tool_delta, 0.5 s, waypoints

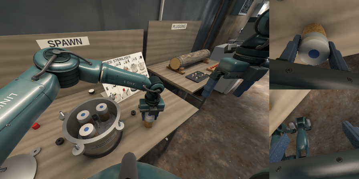R 312 206 247, -1 100 -1, 100 1 5, 110. L 78 411 292, 0 100 0, 100 0 5, 54. Base. Camera 474, 0 61 80, 100 0 0

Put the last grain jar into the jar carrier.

L499496444500500484494 B500500500
